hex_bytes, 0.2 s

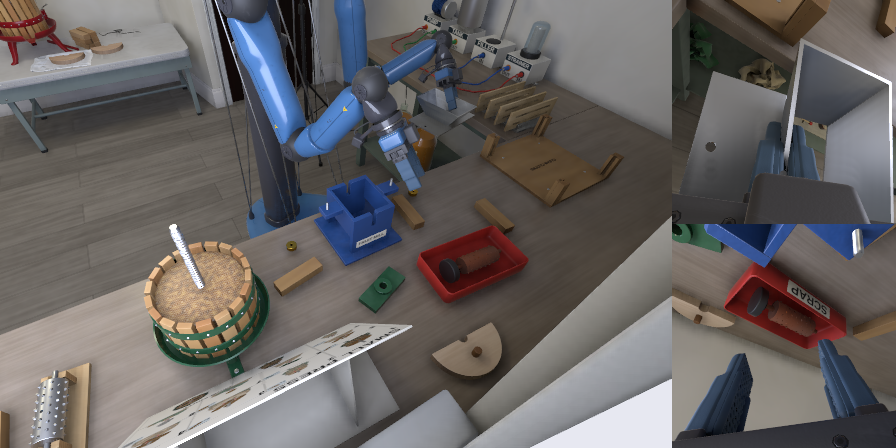R 191 511 616, 51 77 -38, 31 25 92, 58. L 426 618 1140, 23 70 -67, -71 -35 -61, 7. Base. Camera 718, 2 74 68, 100 -2 0

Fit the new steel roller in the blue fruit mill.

800800800800800800627800800800800800800FED7F178C7E4
